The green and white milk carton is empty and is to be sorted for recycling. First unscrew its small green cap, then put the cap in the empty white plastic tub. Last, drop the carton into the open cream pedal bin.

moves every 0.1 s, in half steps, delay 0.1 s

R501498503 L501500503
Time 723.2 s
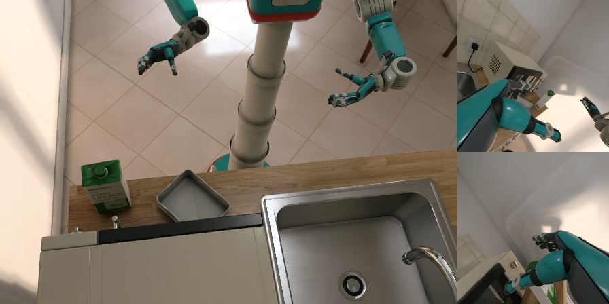C561 R469697408498502400401486501063t510492581i514569582m503570583r492570580l481569568e469668475 L572695400404503528527492596063t510508581i514431582m503430583r492430580l481431568e600687458

Lm500501500
R501500503 Li499500500m500513499r500507501l500501501
L501498503i497500500m500529490r500528496l501516505
Li496500500m501536475r501542478l504536497
Lm501527472r502534465l505541479
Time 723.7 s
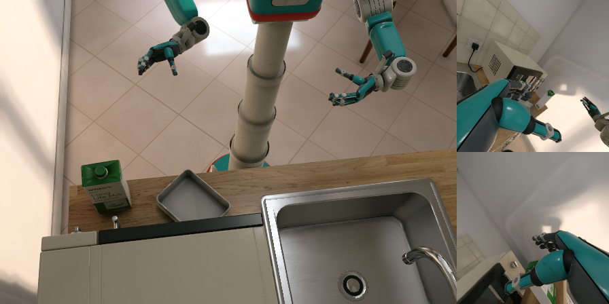C561 R469697408498502400401486501063t510492581i514569582m503570583r492570580l481569568e469668475 L572695400404503528527492596056t510508581i512431582m502452578r492448580l482441571e600687458

Lm501512479r501516471l503526470
Ll501508475
Lm500501495l500500490
Lm500501497r500500498
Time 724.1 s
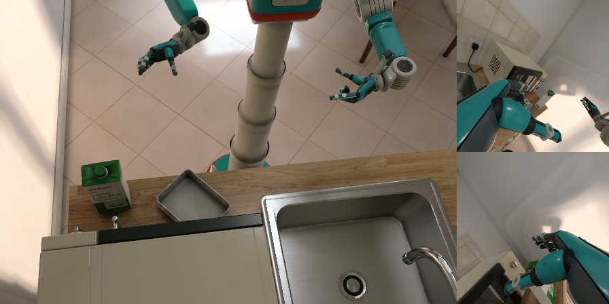C561 R469697408498502400401486501063t510492581i514569582m503570583r492570580l481569568e469668475 L572695400404503528527492596047t510508581i510431582m504471552r493474547l486475542e600687458

Rt500499500i500502500 Ll501500499
Rt500495498i500507497m500504498r500502499
Rt499489494i500513493m500510495r500507496l500504498 Lr500500499
Rt499486491i500515490m500512493r500512493l499508494 Lr500500499l500500499
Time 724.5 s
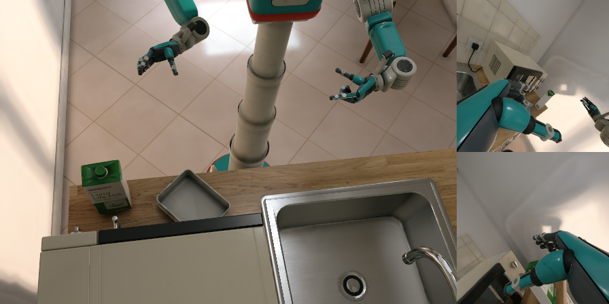C561 R469697408498502400401486501063t510490580i514573581m503572582r492571580l481569568e469668475 L572695400404503528527492596047t510508581i510431582m504472550r493474545l486475541e600687458

Rt500488491i500512491m500512492r500513492l498513489 Lr500500499
Rt500493493i500510491m500510492l499510490 Lr500500499
Ri500506494r500507494
Rt501499498
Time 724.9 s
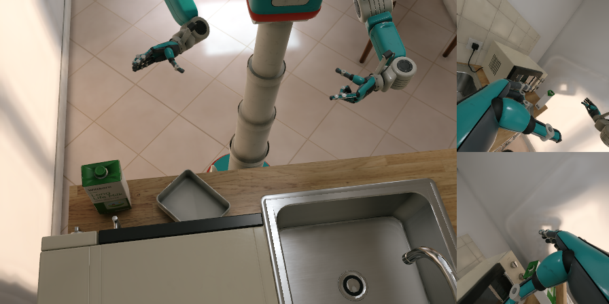C561 R469697408498502400401486501063t509476571i514586573m502586572r492585572l480580558e469668475 L572695400404503528527492596047t510508581i510431582m504472550r493474544l486475540e600687458

Ri500502497l499502497
Ri500502497
Ri500502497
Rl499502497
Rt500500501i500499500m500499502r500499501l500501499 Lt500499500i500501500
R500496500500504500500t500504504i500494503m500495504r500495504l501498502 L502494501493502500500t500493501i500505501
R499490494501508498500t500504504i500495502l501498502 L501486498481504500500t500493501i500507501
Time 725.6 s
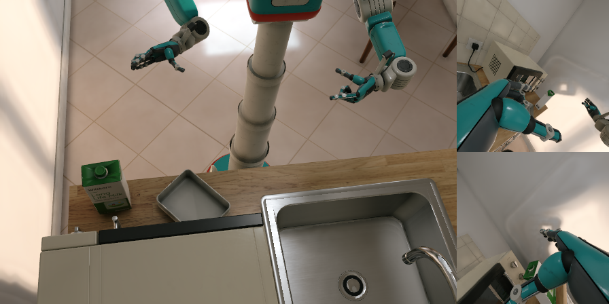C561 R469697408498502400401486501063t510476570i513587572m502588571r492588568l480581557e469668475 L572695400404503528527492596046t510507581i510431582m504472550r493474544l486475540e600687458

R497484486502514497500i501497500m500495503r500496503 L502474494466508497500t500493501i500507501
R496478481502520494500t500502502r500498502 L500462488453512498500t500493501i500507501m500500499r500500499l500499499
R496474476502522494500 L502456487446514498500t501478499i501521499m500500498r500500498l500500499
R496474476503524495500i500501499 L502456487445514497500t500493500i500507500m500500499r500500499
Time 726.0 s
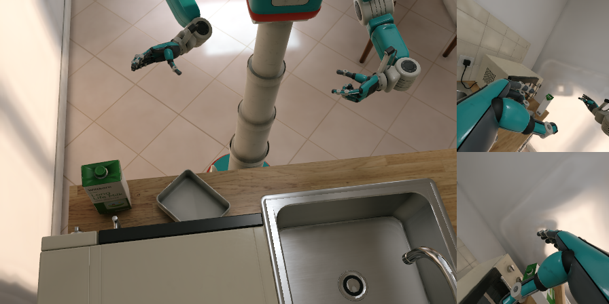C561 R468694405489503401401488511063t510480574i514580576m503583575r492583572l481579559e470670474 L572690398406511531533513594034t510499583i510439583m504472549r493474544l486475540e600686455

R495474475503524495500 L502456487443514496500t501478496i502522495m500500498r500499499l500500499
R494474477503524495500 L500456488442514498500t499511500i499489500m500500501r500500501l500500501
R495474478502524494500 L501456491442514498500l500500501
R495474478501524496500 L501456491445514497500r500500501
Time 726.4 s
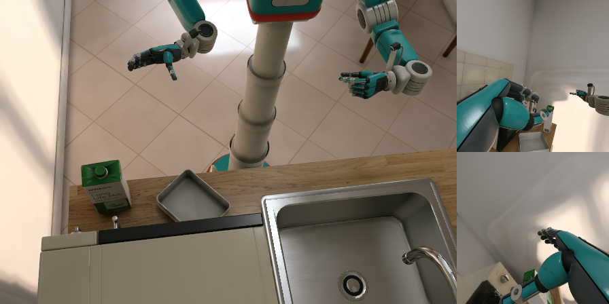C561 R467689399472507404404492528063t510480575i514581575m503582575r492582573l481579559e473675471 L572682395409526533542548577008t511482582i511457582m504472547r493473543l486474539e600685447

R495472475502524497500 L500454488445514497500t500507499i500494499
R495474475503524495500 L500454488445514497500
R495474475502524494500 L500456488443514496500
R495474475502524494500 L501456491443514496500
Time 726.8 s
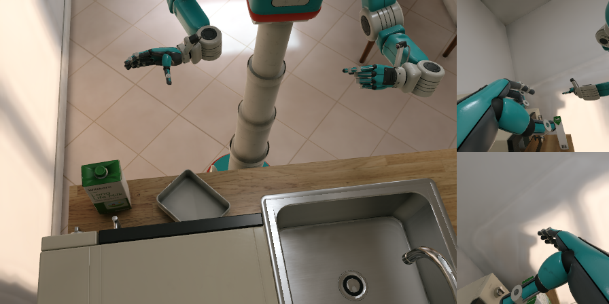C561 R465684394456510411410494544063t510480574i514581575m503582575r492582573l481579559e478681464 L572673392413541529550572547031t510498582i510441583m504472549r493474544l486475540e600681438

R495472475502524494500 L501456491443514499500e512470463
R496472476503524495500e534520441 L501456491443514499500e523464465
R496472476502526497500e544520440 L501456491445514497500e520464465
R496472476501526496500e548516438 L501454491445512497500e516462465
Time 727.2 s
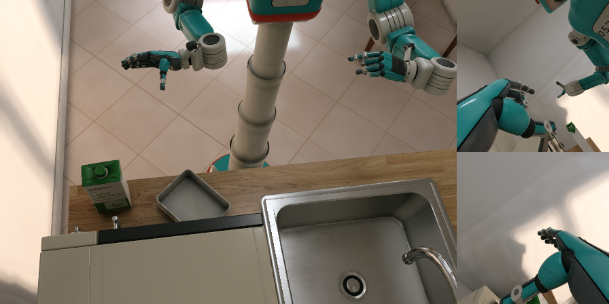C561 R464679388441513420419497559063t510480574i514581575m503582575r492582573l481579559e483685453 L572664389417553518555583509032t510498582i510440583m504472549r493474544l486475540e603676431

R498472475501524496500e547508435 L501452491442510498500e512462467
R498472475501524496500e545502434 L501452491441510499500e514460471
R496474473502524497500e538494431 L501450491442508500500e511460472
R496474473503524495500 L501448491444506502500e506462473
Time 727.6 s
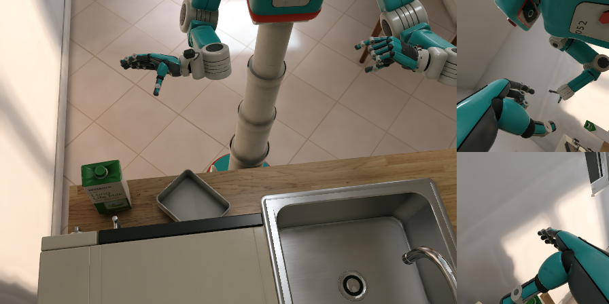C561 R463673382428516432431499573063t510480574i514581575m503582575r492582573l481579559e493687440 L573655385419558501555578470032t510498582i510440583m504472549r493474544l486475540e606668425

R498472475502524494500 L499448490444504502500e508460477
R496472473501524496500 L499448490441504502500e505460477
R496472473501524496500 L499446490441504502500e500460478
R498472475501524496500 L499446490443502503500e503458481
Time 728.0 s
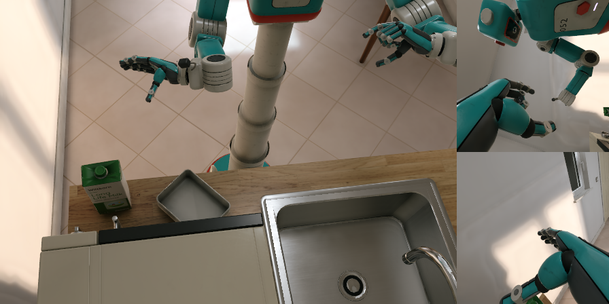C561 R462668376418520447445500584063t510480574i514581575m503582575r492582573l481579559e497684426 L573644382418553480553559439032t510498582i510440583m504472549r493474544l486475540e608660420

R498472475501524496500 L499448490443502503500e502458482
R498472475502524497500 L499448490441504502500e498458482
R498472475502524497500 L499448490443504503500e498456482
R498474475501524496500 L499450490445504504500e502456487
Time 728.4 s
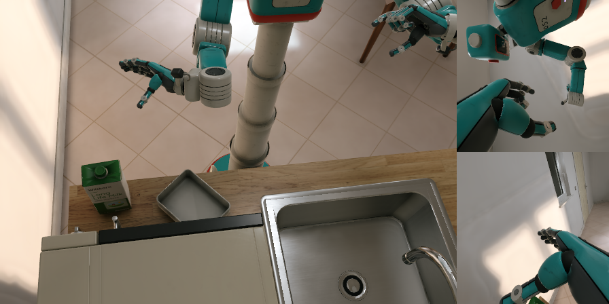C561 R461662370410523462461500592063t510480574i514581575m503582575r492582573l481579559e500675414 L573632378416539462550529419032t510498582i510440583m504472549r493474544l486475540e608652416

R499478480501518496500 L500460493455502504500e498466489
R499484490501512498500 L499472497468500501500
R499490497500506500500 L499484502483500501500
hold
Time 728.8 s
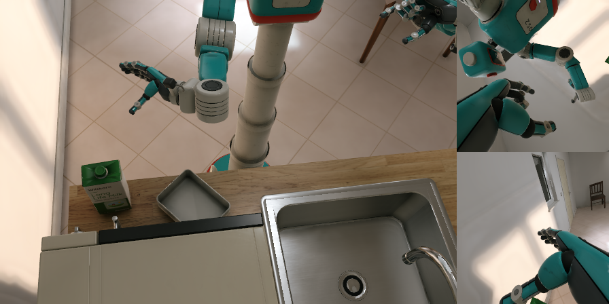C561 R461658365407526475474500597063t510480574i514581575m503582575r492582573l481579559e501666406 L573624375415524453549502413032t510498582i510440583m504472549r493474544l486475540e609646415

hold
L498500506500500500500
hold
hold
R499498509
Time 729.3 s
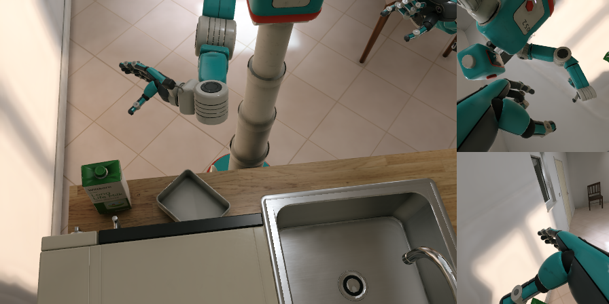C561 R461658365406526476475500597063t510480574i514581575m503582575r492582573l481579559e501665405 L573623375415522453548500412032t510498582i510440583m504472549r493474544l486475540e608645414

hold
R499498509
hold
hold
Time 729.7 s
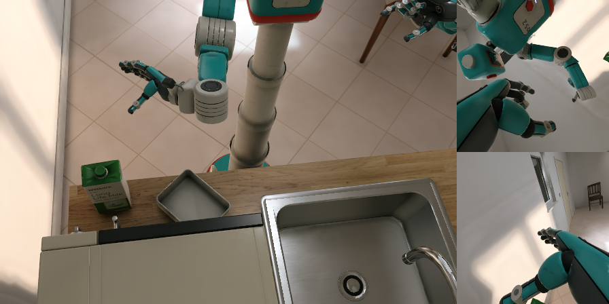C561 R461658365406526476475500597063t510480574i514581575m503582575r492582573l481579559e501665405 L573623375415522453548500412032t510498582i510440583m504472549r493474544l486475540e608645414

hold
L499500504
R501504506 L499504504
R501512506e512506493 L499512504e490510493
R498520506e514516493 L498520506e488522492
R498526506e514522493 L498528506e488528492
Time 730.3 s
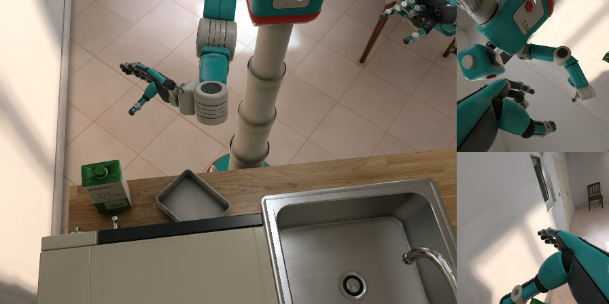C561 R461660365406526476475500597063t510480574i514581575m503582575r492582573l481579559e502666405 L573625375415522453548500412032t510498582i510440583m504472549r493474544l486475540e608647414

R499532504e512526493 L499534504e490532493
R501540506e510532495 L499540504e492538495
R501546506e510534495 L498548506e493544496
R498546506e508534495 L498548506e492544497
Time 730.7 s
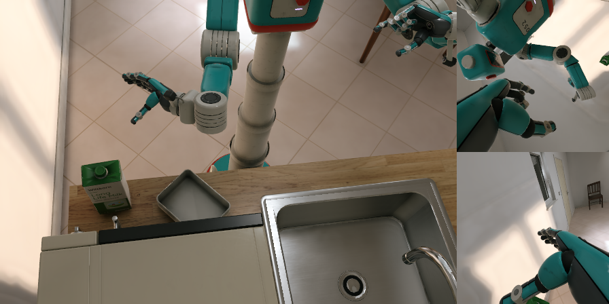C561 R461668365406526476475500597063t510480574i514581575m503582575r492582573l481579559e504673405 L573633375415522453548500412032t510498582i510440583m504472549r493474544l486475540e606654413

R498542506e506532494 L498542506e493538496
R500538507e506530494 L499538504e495534497
R501534506e504528493 L499536504e496532495
R499532504e504528493 L499534504e496532495
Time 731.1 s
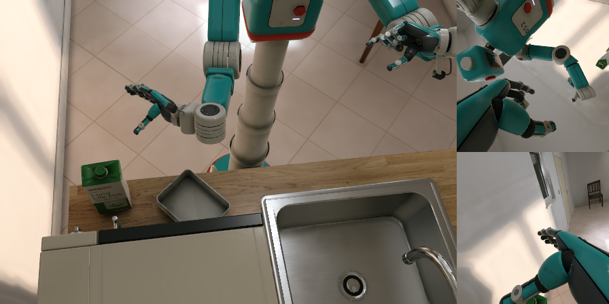C561 R461677365406526476475500597063t510480574i514581575m503582575r492582573l481579559e506682405 L573642375415522453548500412032t510498582i510440583m504472549r493474544l486475540e605664413

R499536504e504530493 L497536505e496534495
R499538504e504532493 L497538505e496536495
R498540506e504534493 L498540506e496538495
R498538506e504534493 L499540504e496538495
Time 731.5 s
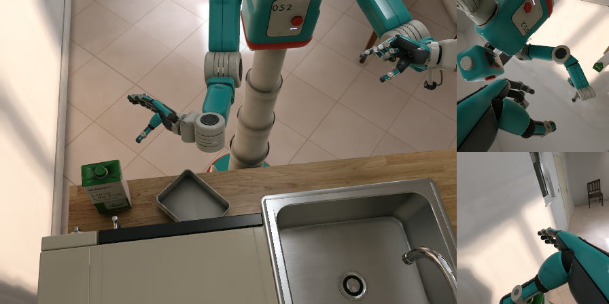C561 R461685365406526476475500597063t510480574i514581575m503582575r492582573l481579559e507689405 L573650375415523453548500412032t510498582i510440583m504472549r493474544l486475540e605672413

R501538506e503534495 L499538504e496536495
R501538506e502534494 L499538504e496536495
R499538504e502534494 L499538504e496536495
R498542506e504536493 L498542506e496540495
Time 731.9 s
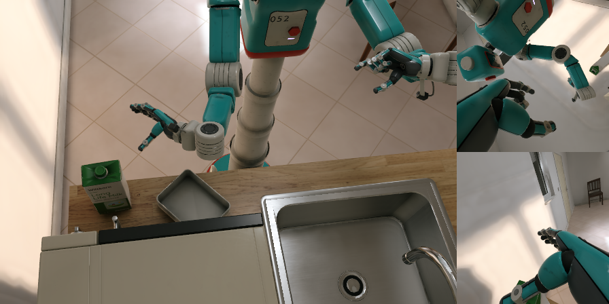C561 R461693365406526476475500597063t510480574i514581575m503582575r492582573l481579559e508698405 L573658375415522453548500412032t510498582i510440583m504472549r493474544l486475540e605681413

R499542504e504536493 L498542506e496540495
R501540506e503536495 L499542504e498540496
R501540506e502534494 L499540504e498538496
R499536504e502532494 L499536504e496534495
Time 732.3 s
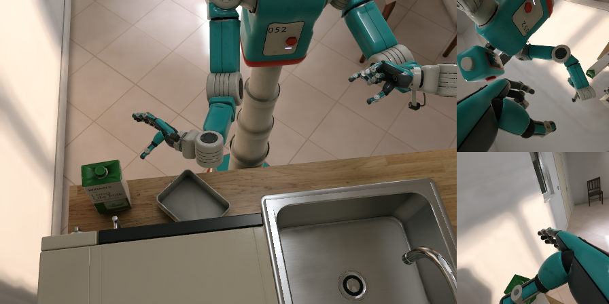C561 R461702365406526476475500597063t510480574i514581575m503582575r492582573l481579559e508707405 L573667375415522453548500412032t510498582i510440583m504472549r493474544l486475540e604690412

R499536504e503532492 L498536503e496534495
R498538506e503534492 L498538503e498536496
R498538506e502534494 L498540506e498538496
R499538504e502534494 L498538506e498538496
